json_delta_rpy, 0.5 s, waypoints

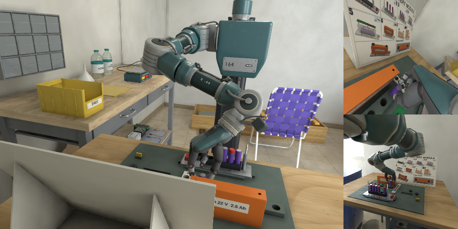R 579 -33 888, 14 -2 -99, 42 -91 8, 16, tips 16 25 124, 15 69 125, 7 43 74, -10 40 66, -21 39 60. Base. Camera 1101 28 1250, -90 -26 -35, -29 96 4

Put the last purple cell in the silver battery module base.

{"arm": {"position": {"x": 0.1, "y": 0.0, "z": 0.1}, "grip": 0.06, "thumb": {"thumb_x": -0.9, "thumb_y": 7.6, "thumb_z": 0.0}, "index": {"index_x": 0.1, "index_y": -7.3, "index_z": 0.1}, "middle": {"middle_x": -0.1, "middle_y": 0.0, "middle_z": 0.1}, "ring": {"ring_x": 0.0, "ring_y": 0.0, "ring_z": 0.2}, "little": {"little_x": 0.1, "little_y": 0.3, "little_z": -0.4}}, "base": {"forward": 0.0, "left": -0.2, "turn_left": 0.0}}
